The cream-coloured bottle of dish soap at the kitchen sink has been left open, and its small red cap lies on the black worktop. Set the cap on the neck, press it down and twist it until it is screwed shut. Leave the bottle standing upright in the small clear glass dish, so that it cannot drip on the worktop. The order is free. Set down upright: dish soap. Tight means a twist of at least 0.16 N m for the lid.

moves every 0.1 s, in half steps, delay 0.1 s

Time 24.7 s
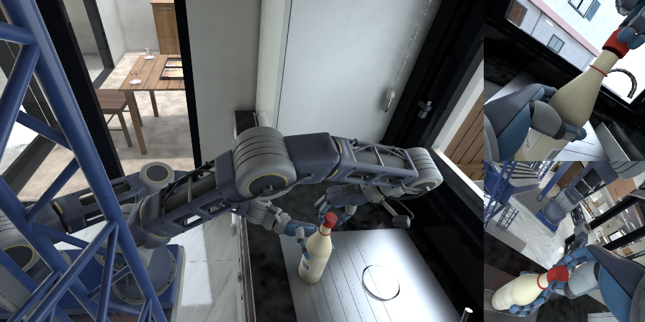C540 R556632353486599503404486523024t513520605i520556605m505557605r492536547e511577332 L556666352531509405405500469059t513495605i518424606m504423605r490423602e439643395

R496502496502502502500
R492502501
R492502499500500500500
R492502499499498494500
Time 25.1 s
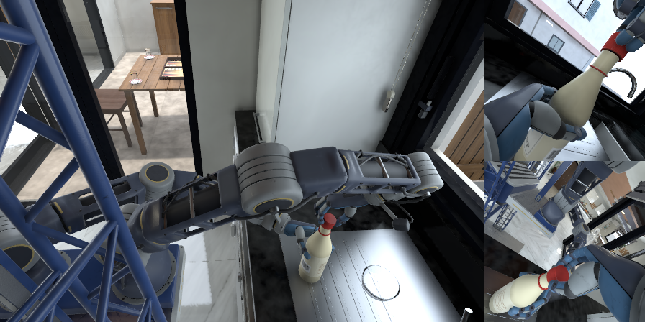C540 R556633353485599504404485523024t513519605i520556605m505556605r492536547e511577330 L556666352531509405405500469059t513495605i518424606m504424605r490423602e439643395

R494506499497500488500e485484492
R494510499496500484500
R496514498496500482500
R496518498496500484500
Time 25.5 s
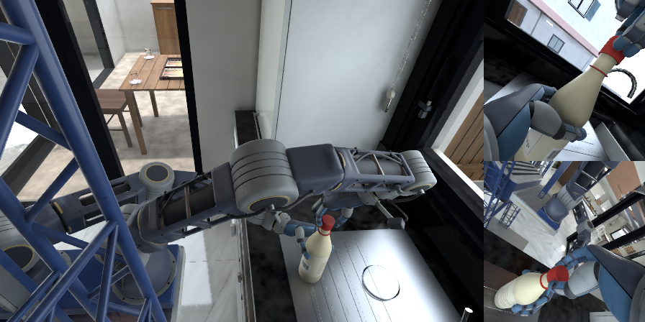C540 R555635353494600501403494523024t513519605i520556605m505556605r492536547e507573329 L556666352531509405405500469059t513495605i518424606m504424605r490423602e439643395

R498520498
R498512496500500496500
hold
hold
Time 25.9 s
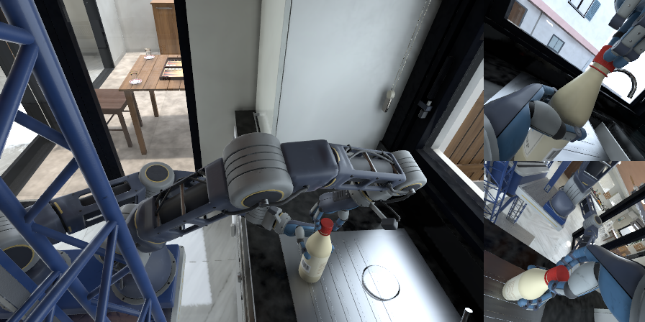C540 R555638353500600500403500523024t513519605i520556605m505556605r492536547e506571329 L556666352531509405405500469059t513495605i518424606m504424605r490423602e439643395

hold
R498504498500544500500
R498504498500588500500
R498504498500606502500e460462480
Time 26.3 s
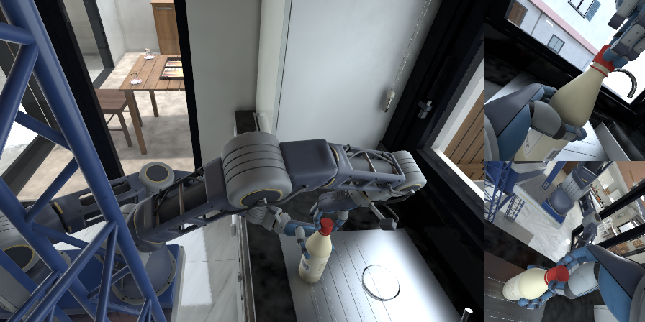C540 R555638353501600500410501543024t512519605i520556605m505557605r492536547e503569326 L556666352531509405405500469059t513495605i518424606m504424605r490423602e439643395

R498504498500608502500e449452497
R498504496500610500500e439446514
R500504496502610498500
R500504496502610500500
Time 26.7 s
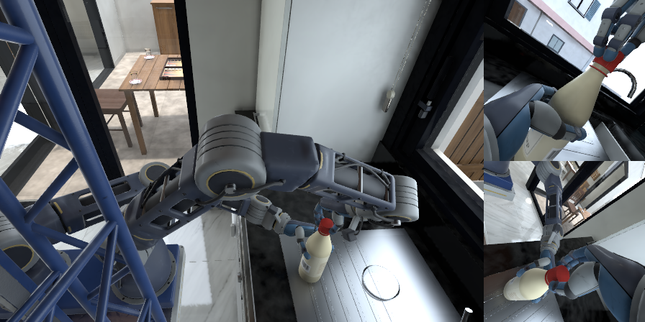C540 R555638353500600500468500595024t511520604i520555605m505557605r492536547e491558327 L556666352531509405405500469059t513495605i518424606m504424605r490423602e439643395

R498504496500610500500
R498504496500608500500
R498504496500608500500
R497504494500610500500
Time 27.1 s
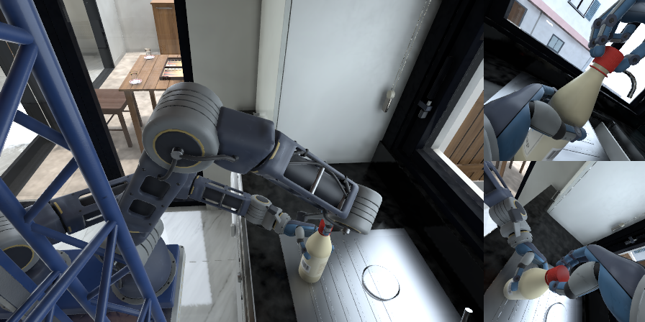C540 R555638353500600500545500589024t511520604i520555605m505557605r492536547e475549332 L556666352531509405405500469059t513495605i518424606m504424605r490423602e439643395

R497504494500606500500
R498504496500582500500
R496504496500556500500
R496504496500546500500
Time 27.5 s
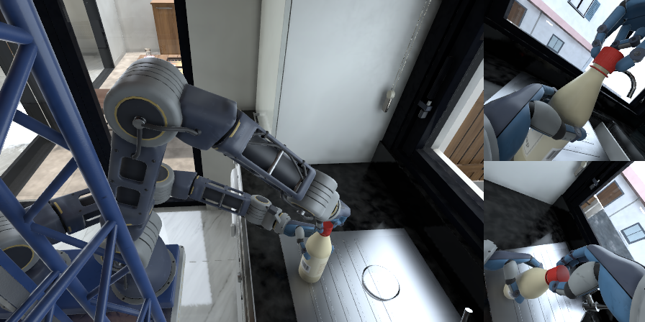C540 R555638353500600500591500542024t511520604i520556605m505557605r492536547e466545339 L556666351531509405405500469059t513495605i518424606m504424605r490423602e439643395

R498504496500544500500t505523493i498488496
R498504498500542502500
R498504498500540502500
R496504498500540500500e495502549
